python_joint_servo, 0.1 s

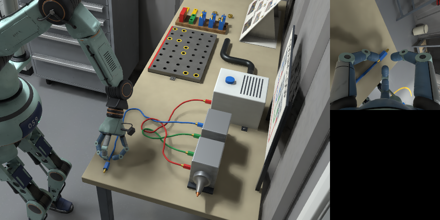R joints -6 39 112 111 -49 31, 458 -128 34, 7 -69 -72, -84 -43 34, 30, tips 0 -23 132, 20 11 133, -20 12 132. Torso joints 297. Base. Camera 839 -857 1053, -18 70 -69, 96 28 4
arm.servo_j([-0.097, 0.684, 1.954, 1.939, -0.854, 0.535])
arm.gripper.move(0.030)
arm.move_thumb(0.000, -0.023, 0.132)
arm.move_index(0.020, 0.011, 0.133)
arm.move_middle(-0.020, 0.012, 0.132)
torso.move(0.297)
base.move(0.000, 0.000, 0.000)

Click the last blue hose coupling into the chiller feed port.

arm.servo_j([-0.076, 0.714, 1.954, 1.897, -0.833, 0.568])
arm.move_thumb(0.000, -0.024, 0.132)
arm.move_index(0.020, 0.012, 0.133)
arm.move_middle(-0.020, 0.012, 0.133)
